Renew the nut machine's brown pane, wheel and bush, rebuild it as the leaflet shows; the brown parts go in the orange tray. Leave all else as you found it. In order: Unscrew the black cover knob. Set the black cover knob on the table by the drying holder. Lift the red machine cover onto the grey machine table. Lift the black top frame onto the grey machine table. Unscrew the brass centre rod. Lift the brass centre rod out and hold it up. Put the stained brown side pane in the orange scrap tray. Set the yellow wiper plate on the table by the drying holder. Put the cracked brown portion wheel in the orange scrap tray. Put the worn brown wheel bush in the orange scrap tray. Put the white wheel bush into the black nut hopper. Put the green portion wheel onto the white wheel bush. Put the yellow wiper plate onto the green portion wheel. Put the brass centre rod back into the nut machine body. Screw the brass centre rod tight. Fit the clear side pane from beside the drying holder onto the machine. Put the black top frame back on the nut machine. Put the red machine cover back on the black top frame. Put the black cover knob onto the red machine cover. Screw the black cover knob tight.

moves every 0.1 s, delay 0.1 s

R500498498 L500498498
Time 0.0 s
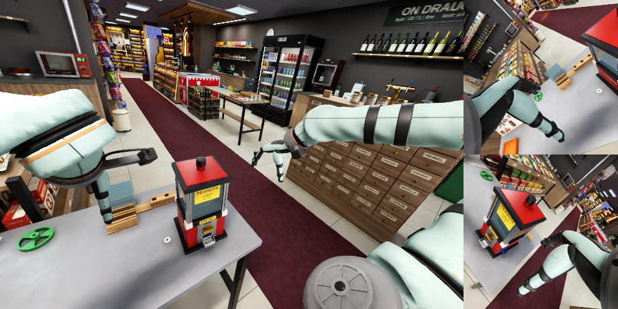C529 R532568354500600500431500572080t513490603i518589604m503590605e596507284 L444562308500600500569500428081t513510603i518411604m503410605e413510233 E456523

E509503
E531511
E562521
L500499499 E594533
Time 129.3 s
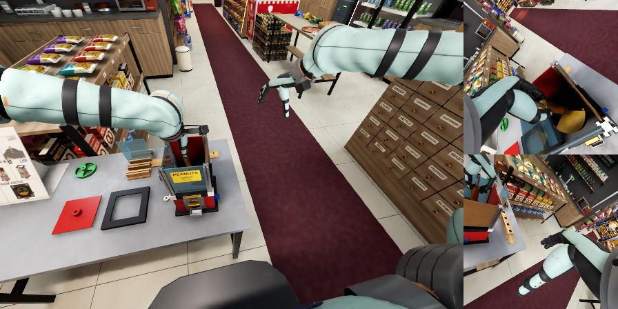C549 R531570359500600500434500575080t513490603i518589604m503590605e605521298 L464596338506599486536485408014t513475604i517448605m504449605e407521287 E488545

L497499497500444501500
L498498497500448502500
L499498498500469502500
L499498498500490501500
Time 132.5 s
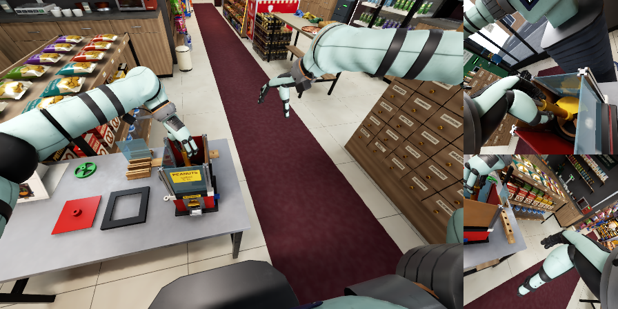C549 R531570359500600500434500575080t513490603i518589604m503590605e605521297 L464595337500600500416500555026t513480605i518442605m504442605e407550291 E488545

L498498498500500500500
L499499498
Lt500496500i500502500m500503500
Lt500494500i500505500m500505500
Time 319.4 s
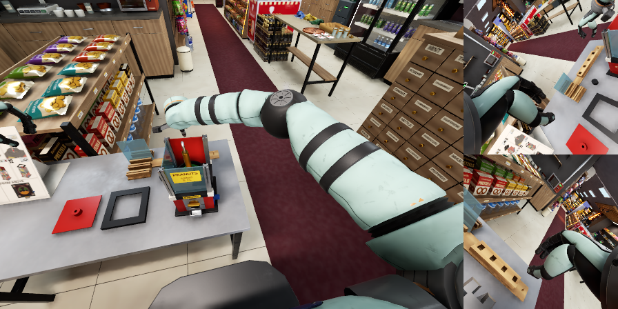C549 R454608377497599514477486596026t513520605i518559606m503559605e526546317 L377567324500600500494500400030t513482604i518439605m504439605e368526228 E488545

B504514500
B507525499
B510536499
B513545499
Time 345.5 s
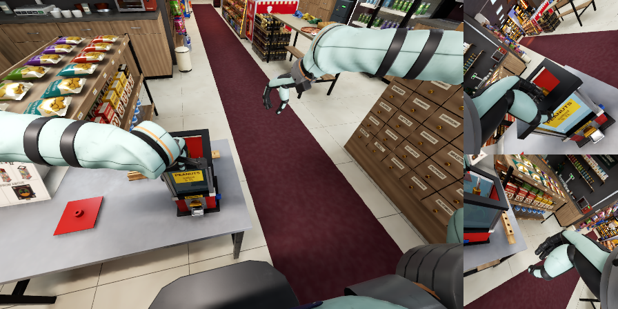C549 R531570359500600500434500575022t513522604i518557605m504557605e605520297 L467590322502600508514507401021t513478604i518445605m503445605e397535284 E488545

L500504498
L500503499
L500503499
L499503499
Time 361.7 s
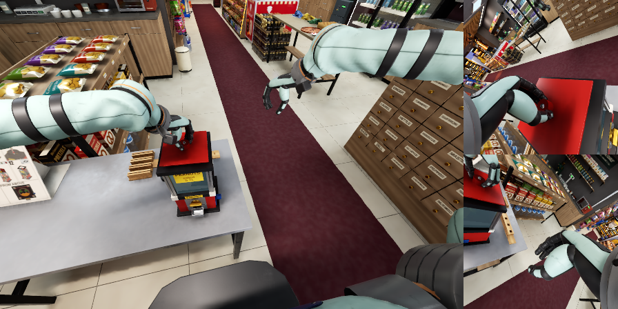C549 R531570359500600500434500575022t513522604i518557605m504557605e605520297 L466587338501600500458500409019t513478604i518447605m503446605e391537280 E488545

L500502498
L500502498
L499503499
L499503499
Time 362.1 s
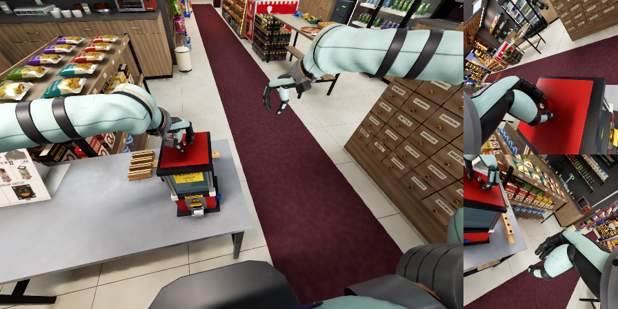C549 R531570359500600500434500575022t513522604i518557605m504557605e605520297 L466588338501600500457500410019t513478604i518447605m503446605e391539280 E488545

L500501498
L500500498
hold
L500498499
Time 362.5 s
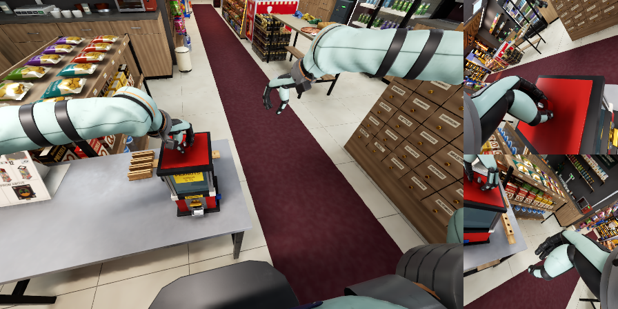C549 R531570359500600500434500575022t513522604i518557605m504557605e605520298 L466589338501600500457501410019t513478604i518447605m503446605e391539280 E488545

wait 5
Lt501481495m501507498
L499499499t500491498i499506498m501504499
Lt500500499i500499500m499500500
Lt500501500m500499500
Lt500501500i500498500m500498500
Lt500501500i500498500m500498500
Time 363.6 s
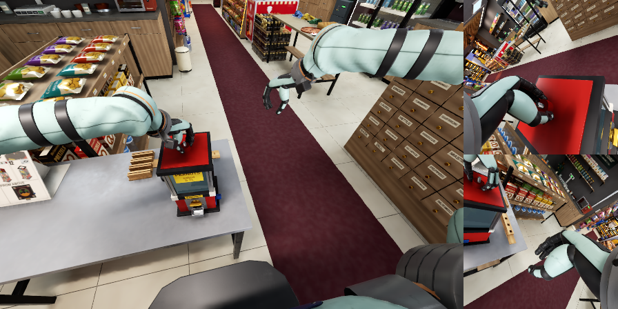C549 R531570359500600500434500575022t513522604i518557605m504557605e605520297 L466589338501600500457500410023t513480604i518445605m503445606e391539280 E488545

Lt500502500i500497500m500497500
Lt500508500i500490500m500491500
Lt500509500i500489500m500488500
Lt500506500m501489499
Lm501492499
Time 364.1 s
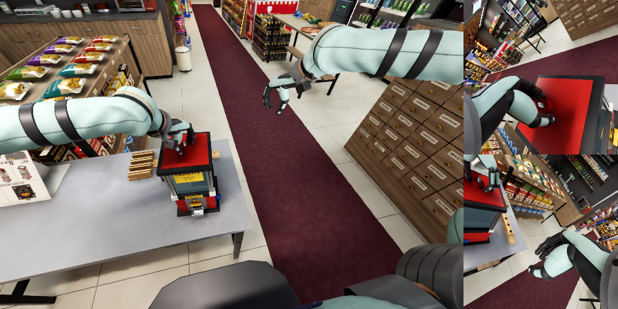C549 R531570359500600500434500575022t513522604i518557605m504557605e605520297 L466589338501600500457500410037t513486604i518436606m503437606e391539280 E488545

Lm500498500
Lm500501500
L500498498
Lm500502500
hold
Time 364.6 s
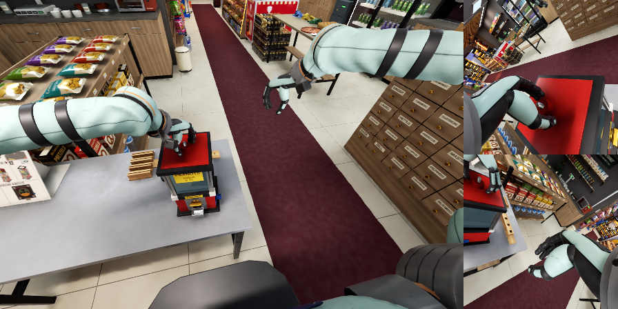C549 R531570359500600500434500575022t513522604i518557605m504557605e605520297 L466589338501600500457500410045t513489604i518433605m503431605e391539280 E488545

L500498499
L500492499
L499483499
L492476502
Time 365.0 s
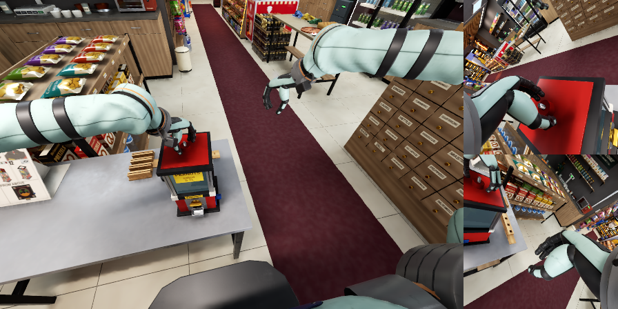C549 R531570359500600500434500575022t513522604i518557605m504557605e605520297 L466587338501600500457500410044t513489604i518433605m503432605e391538280 E488545

L481473508500499500500
L466481515500497500500
L452494522500496500500
L445503525500496500500
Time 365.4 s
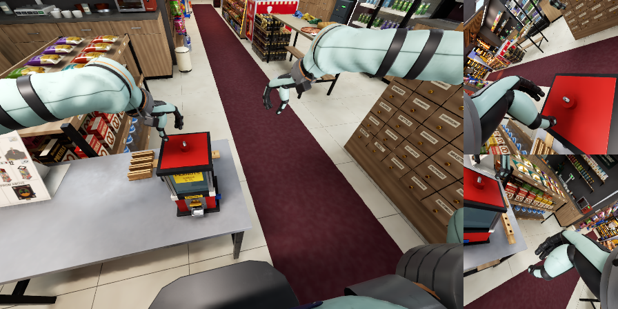C549 R531570359500600500434500575022t513522604i518557605m504557605e605520298 L455579343501600500460500408044t513489604i518433605m503432605e387534277 E488545

L444508525501496500500
L449518523501496500500
L456530520500495501500
L467542515500495501500
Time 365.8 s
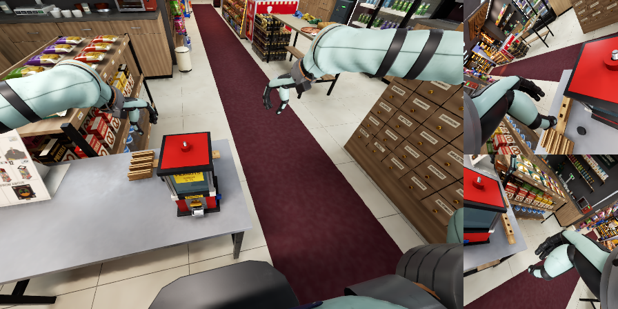C549 R531570359500600500434500575022t513522604i518557605m504557605e606520297 L432585354501600500466500406044t513489604i518433605m503432605e382539271 E488545

L480553509501496501500
L491559504501496501500
L498561500501496500500
L501561498501496500500
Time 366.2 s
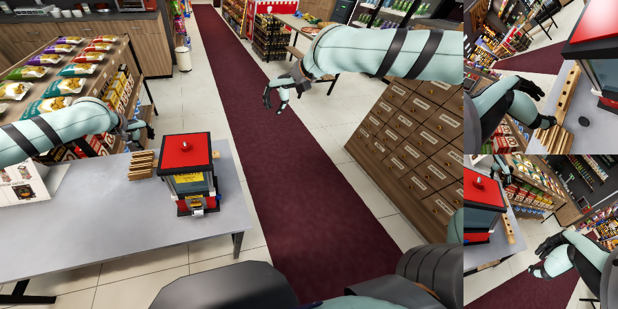C549 R531570359500600500434500575022t513522604i518557605m504557605e605520297 L424609359501600500472500404044t513489604i518433605m503432605e382551272 E488545

L501561498501496501500e512533506
L502559498501496501500e514531505
L502555498501496500500
L502545498
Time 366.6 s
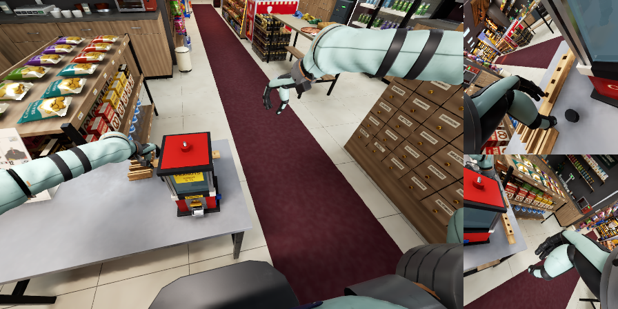C549 R531570359500600500434500575022t513522604i518557605m504557605e605520297 L424636359500600500478500403044t513489604i518433605m503432605e386566273 E488545

L503532499
L503518499
L501507498
hold
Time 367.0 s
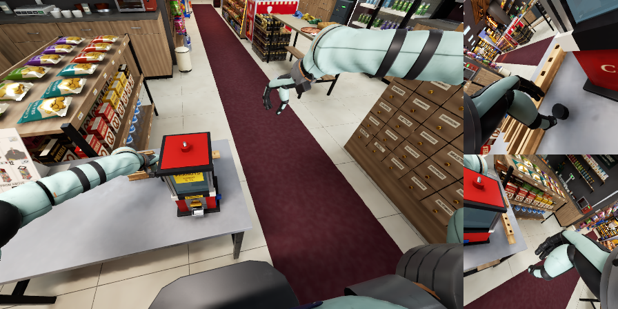C549 R531570359500600500434500575022t513522604i518557605m504557605e605520297 L424649358500600500479500402044t513489604i518433605m503432605e391575274 E488545

hold
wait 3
L501498499
hold
hold
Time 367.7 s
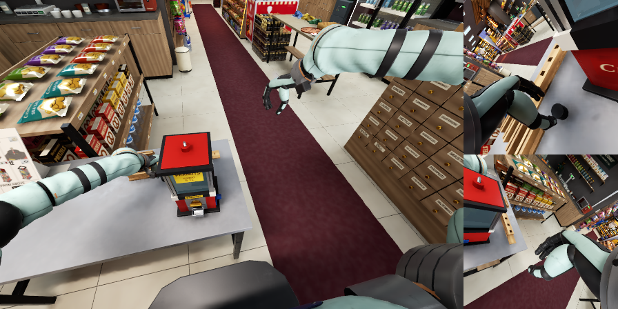C549 R531570359500600500434500575022t513522604i518557605m504557605e605520297 L424649358500600500479501402044t513489604i518433605m503432605e391575274 E488545

L500499499t500499500i500501500
L501507500m500501500
L501515500499500500500
L501520500
L501522499
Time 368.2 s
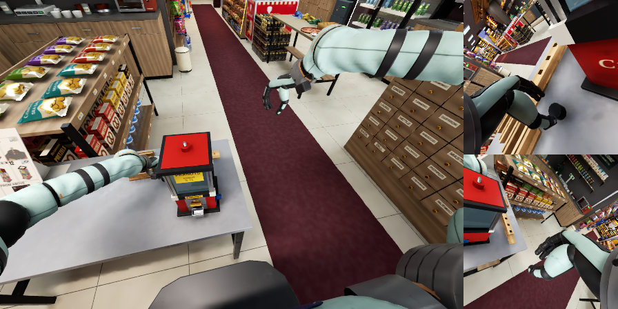C549 R531570359500600500434500575022t513522604i518557605m504557605e605520298 L424653359500600500479500402043t513488604i518433605m503433605e394577275 E488545

L501518499
L500511499
L500505498
hold
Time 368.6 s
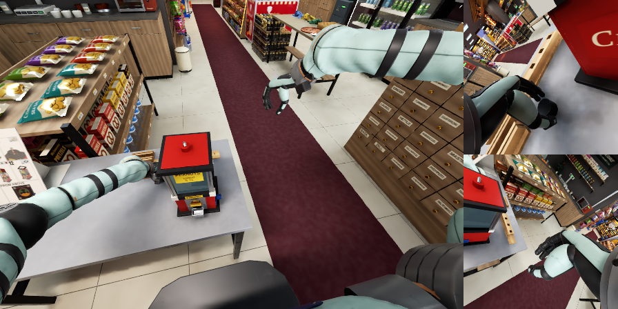C549 R531570359500600500434500575022t513522604i518557605m504557605e605520297 L424661359500600499479499402042t513488604i518433605m503433605e398582275 E488545

hold
hold
Lt500495500i500505500m500505500
hold
Lt500495500i500505500m500505500
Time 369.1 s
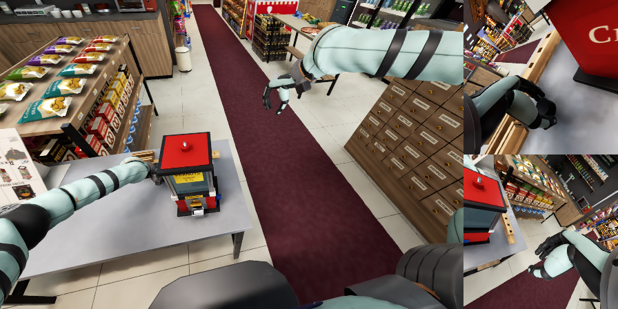C549 R531570359500600500434500575022t513522604i518557605m504557605e605520297 L425662359500600500479500402040t513487604i518435605m503434605e398582275 E488545

Lt500496500i500506500m500504500
Lt500496500i500506500m500504500
Lt500496500i500506500m500504500
Lt500501500i500501500m500504500
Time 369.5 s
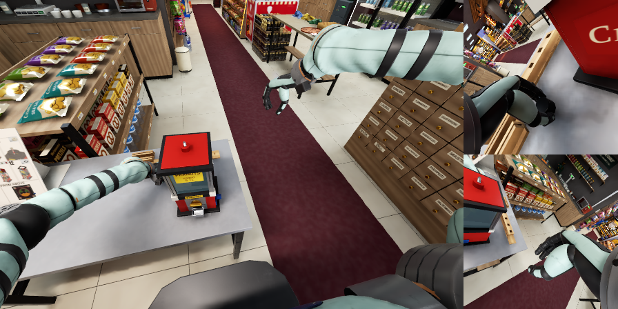C549 R531570359500600500434500575022t513522604i518557605m504557605e605520297 L425662359500600500479500402028t513482604i518442606m504441605e398582275 E488545

Lm500505500
Lt500498500i500503499m500499500
Lt500490498i500507498m500500499
Lt501485497i499509498m500501499
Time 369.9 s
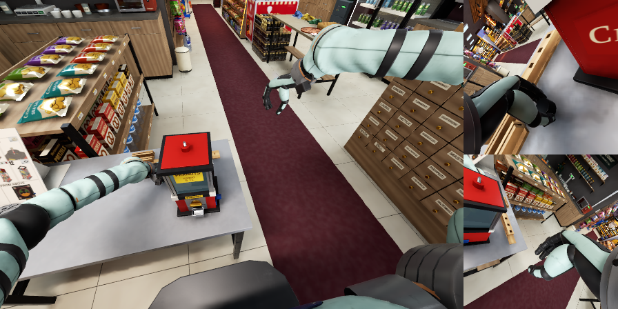C549 R531570359500600500434500575022t513522604i518557605m504557605e605520297 L425662359500600500479500402027t513484605i518443606m503444605e398582275 E488545

Lt501487497m500503499
L500496499i499509498
L499492499
L499485498501500500500t501489498
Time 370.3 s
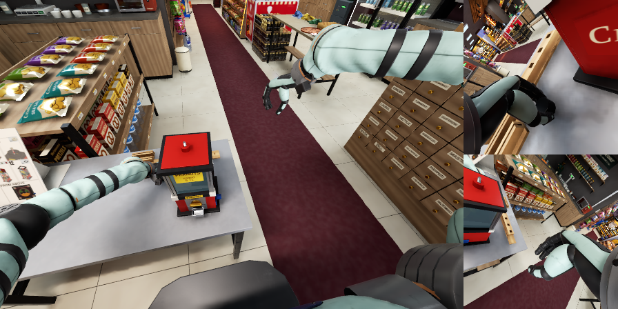C549 R531570359500600500434500575022t513522604i518557605m504557605e605520297 L425661359500600500479500402025t513481604i517443606m503443605e398582275 E488545

L500479498
L500472497500499500500
L500465495t501488497i500510497m500503499
L498459489500496500500t502486497i500511497m500504499
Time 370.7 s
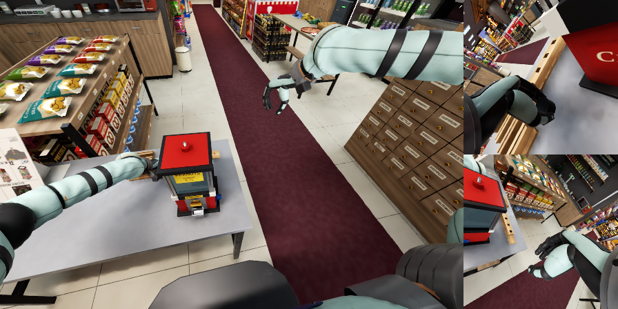C549 R531570359500600500434500575022t513522604i518557605m504557605e605520297 L424653359500600500480500402025t513481604i517444606m503443605e393578274 E488545

L496454479500491500500t502485496i500512497e474475486
L494451472500488500500t502484496e473472482
L493450469499487500500i499512496
L493448468499487500500
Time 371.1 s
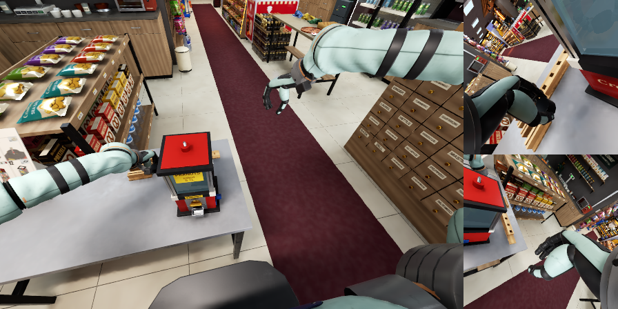C549 R531570359500600499434500575022t513522604i518557605m504557605e605520297 L423634351499600501491501400024t513481604i519444606m503444605e382567267 E488545

L493449468499486500500
L493448469499486499500
L493448468499487500500
L494449467499486500500
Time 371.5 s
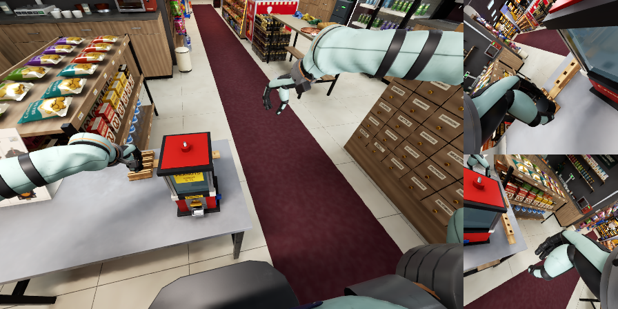C549 R531570359500600500434500575022t513522604i518557605m504557605e605520298 L419611338500600501512501401024t513481604i518444605m503444605e373554258 E488545

L497450467498485500500
L509456466498485500500
L526466464499484500500
L541478469499483500500e518477532
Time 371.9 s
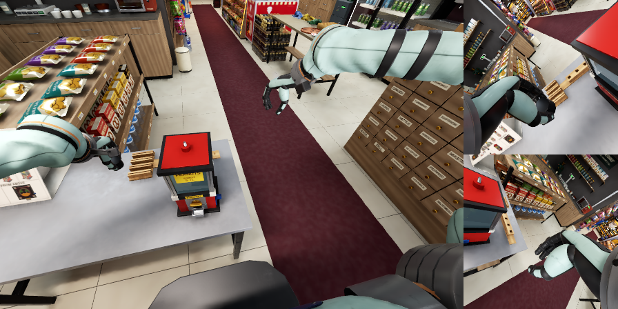C549 R531570359500600500434500575022t513522604i518557605m504557605e606520298 L419591323500600501533501406024t513481604i518444605m503444605e370540252 E488545

Re499501501 L552487479498484500500e532476551
L555489496498484500500
L552485515499484501500
L546482528499485501500
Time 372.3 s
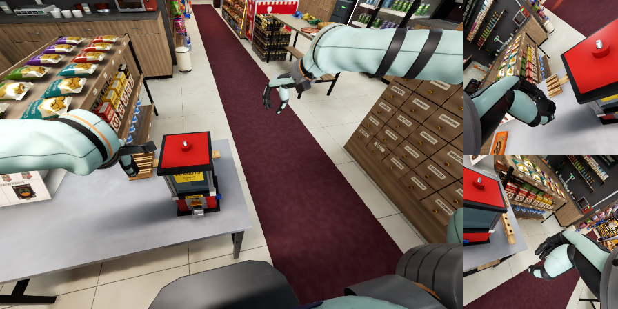C549 R531570359500600500434500575022t513522604i518557605m504557605e605520298 L440583315500600500556500417024t513481604i518444605m503444605e383529270 E488545

L541480536500486500500
L536481538500487500500e551488528
L532484536501487499500e548495523
L524495527501490499500
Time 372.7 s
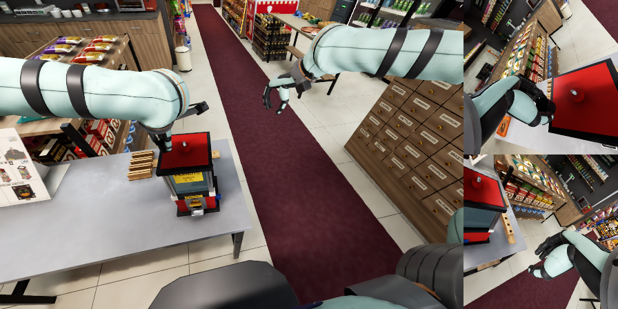C549 R531570359500600500434500575022t513522604i518557605m504557605e605520297 L458576330499600499573500432024t513481604i518444605m503444605e407520286 E488545

L512509514
L504512505
L499506500
hold
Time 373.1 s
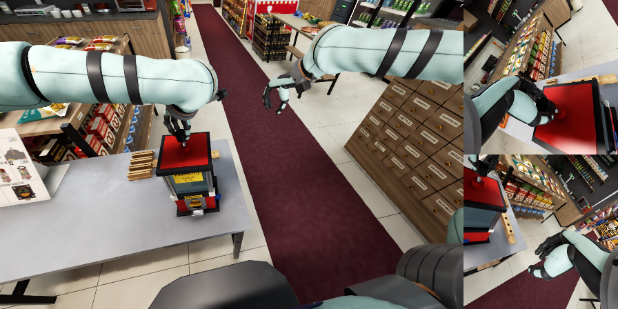C549 R531570359500600500434500575022t513522604i518557605m504557605e605520297 L465578338499600499579500439024t513481604i518444605m503444605e417521291 E488545

L499499498
hold
hold
hold
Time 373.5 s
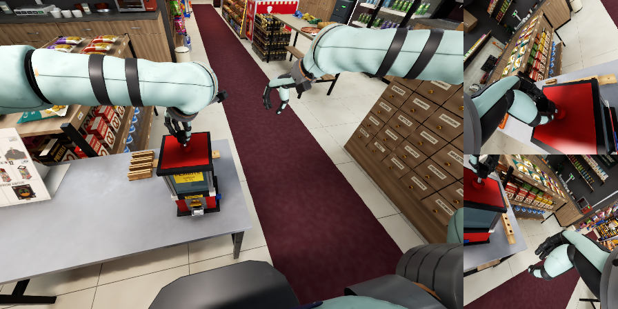C549 R531570359500600500434500575022t513522604i518557605m504557605e605520297 L465578338500600500579500438024t513481604i518444605m503444605e418522292 E488545

hold
hold
hold
hold
L498498498
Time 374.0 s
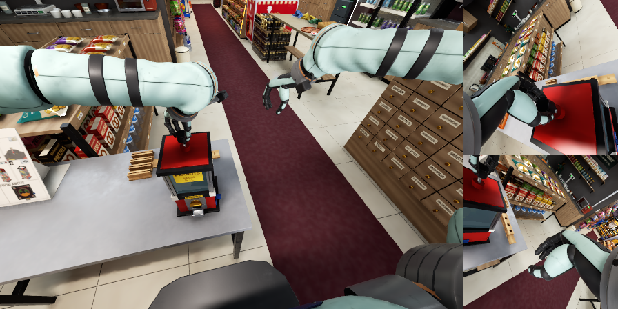C549 R531570359500600500434500575022t513522604i518557605m504557605e605520297 L465578338500600500579500438024t513481604i518444605m503444605e418522292 E488545

hold
hold
hold
L499500499
L500502499
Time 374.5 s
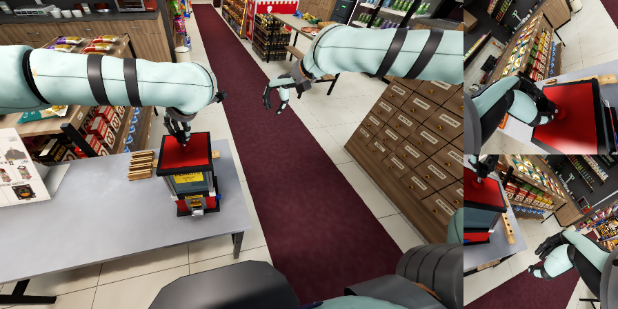C549 R531570359500600500434500575022t513522604i518557605m504557605e605520297 L465578338500600500579500438024t513481604i518444605m503444605e417521291 E488545

L500503498
L500503498
L499502499
L499502499
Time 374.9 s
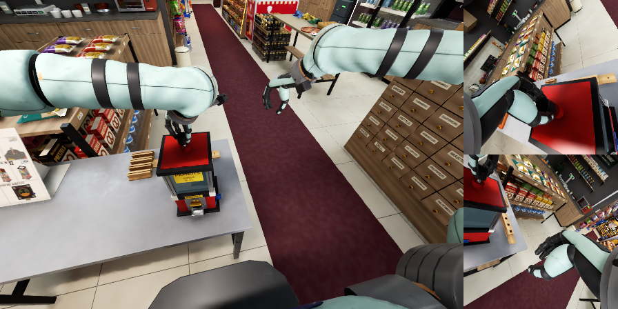C549 R531570359500600500434500575022t513522604i518557605m504557605e605520297 L465580338500600500579500438024t513481604i518444605m503444605e417522292 E488545

L499502498
L499501498
L499502499
L499503499
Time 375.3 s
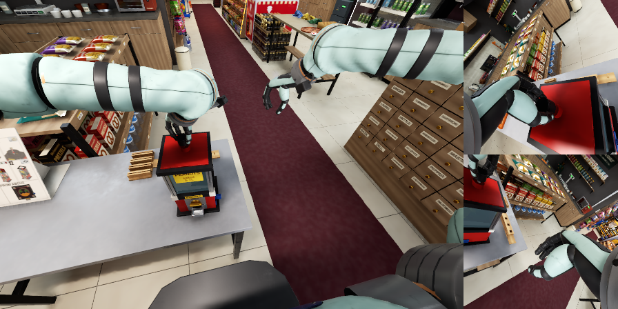C549 R531570359500600500434500575022t513522604i518557605m504557605e605520297 L465581338500600500579500438024t513481604i518444605m503444605e417523292 E488545

L499504498
hold
hold
L499500499500522500500
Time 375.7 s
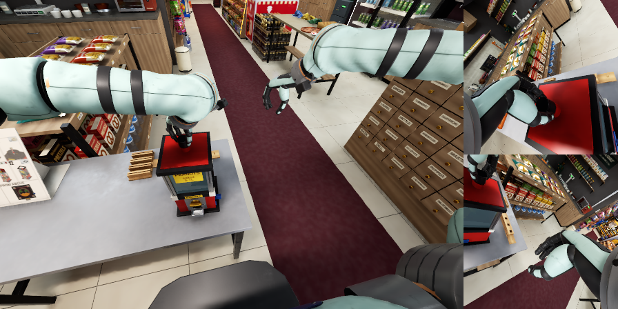C549 R531570359500600500434500575022t513522604i518557605m504557605e605520297 L465583338500600500579500438024t513481604i518444605m503444605e417524292 E488545

L499500499500544500500e458541492
L498500498501551499500
L499500498501551499500
L499500498500551500500
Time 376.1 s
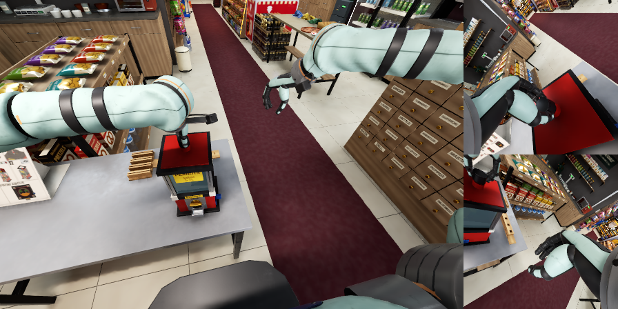C549 R531570359500600500434500575022t513522604i518557605m504557605e605520297 L466583338500600500528500404024t514481604i518444605m503444605e404537289 E488545

L499500498500552500500
L499500498501552499500
L498500498501552499500
L498500498500552499500e497523494
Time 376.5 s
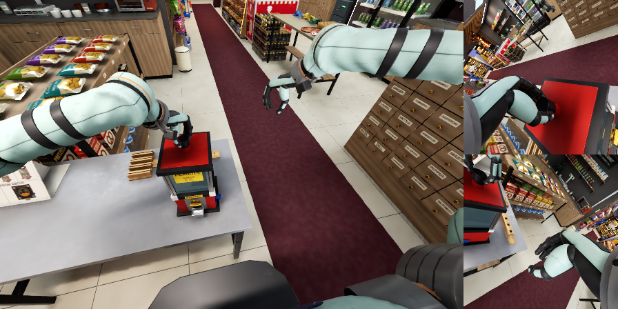C549 R531570359500600500434500575022t513522604i518557605m504557605e605520297 L466583338499600500452500412024t514480604i518444605m503444605e392551281 E488545

L498500498500551499500
L498500499500551499500
L498500499500552499500
L498500498500552500500
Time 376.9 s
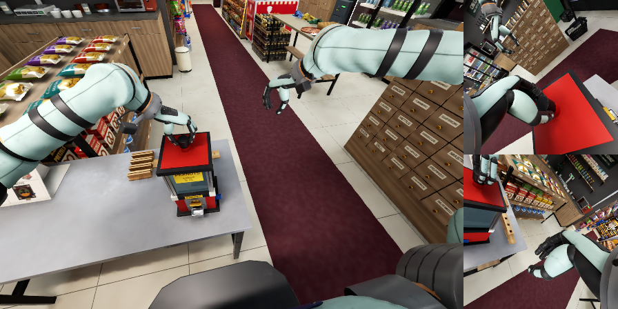C549 R531570359500600500434500575022t513522604i518557605m504557605e605520297 L465583338500600500404500471024t514479604i518443605m503444605e393559281 E488545

L498499498500552500500
L498499499500551500500
L498499499500548500500
L498499499500530500500
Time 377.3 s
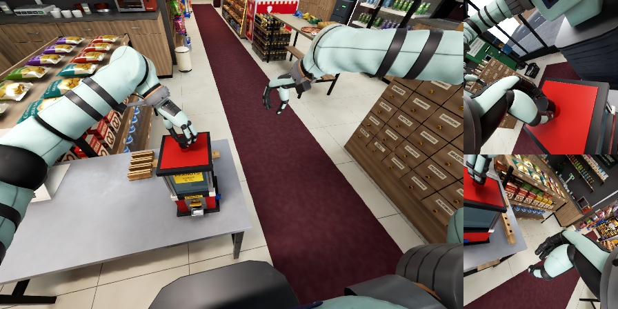C549 R531570359500600500434500575022t513522604i518557605m504557605e605520297 L465583337501600499412501547024t513479604i518443605m503443605e406556290 E488545

Li499514496m501505498
L498499498
L498499498501500500500
hold
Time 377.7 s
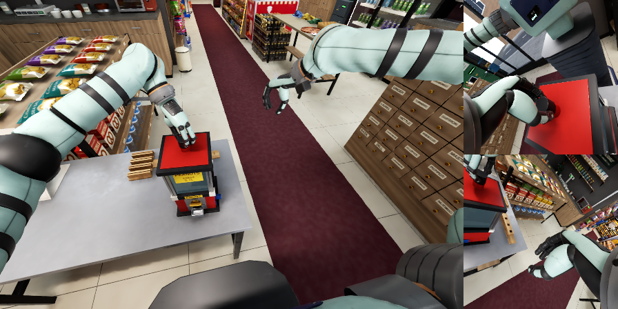C549 R531570359500600500434500575022t513522604i518557605m504557605e605520297 L465583337501600499421501562024t513479604i518443605m503443605e412553293 E488545

hold
L499499499500499501500t501489498i499511497m500504499
L500499499500497501500t500496499i500504499m500501499
L499499499500495500500t500501500i500499500m500499500
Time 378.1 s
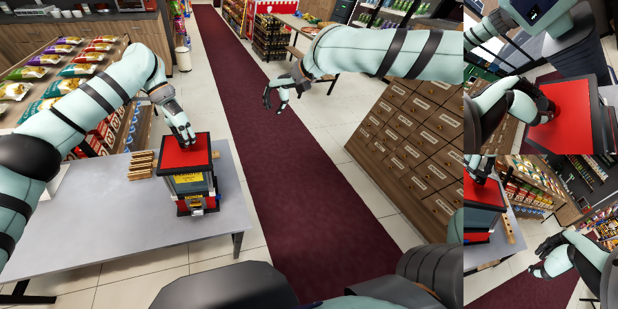C549 R531570359500600500434500575022t513522604i518557605m504557605e605520297 L465583337500600500421500561024t513480604i518443605m503444605e412553293 E488545

L499499499500490500500t500501500i500498500m500498500
L500499499502475505500t500501500i500498500m500498500
L501499499503462509500t500502500i500498500m500498500e478506489
L501498499503456511500t500505500i500494500m500494500
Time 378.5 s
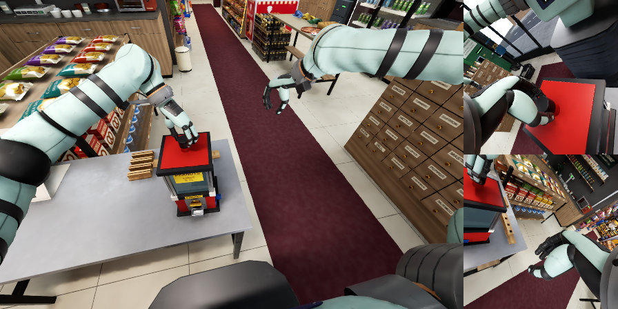C549 R531570359500600499434500575022t513522604i518557605m504557605e605520297 L465583338494600501407494537029t513482604i518440606m503441605e408554291 E488545

L501498499502454512500i500494499
L501498500500455511500
L501498500498456511500i500499500
L501498501495455510500
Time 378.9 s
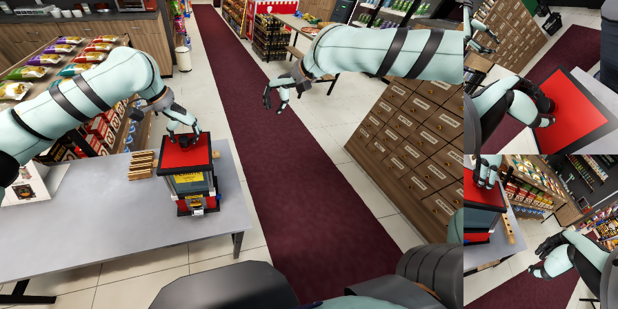C549 R531570359500600500434500575022t513522604i518557605m504557605e605520297 L466583338478597492408476470039t513486604i518434605m503436605e401550288 E488545

L500498502494454508500
L498498501496450505500m500499500
L497498500499446502500e502480499
L496498499500444500500
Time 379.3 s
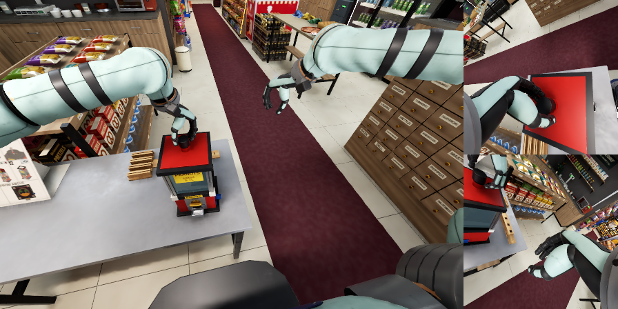C549 R531570359500600499434500575022t513522604i518557605m504557605e605520297 L465583338483593469455464418039t513487604i518435605m503435605e403538288 E488545

L496498499500444499500
L497498498500444500500
L497498498500444500500
L497498498501444500500
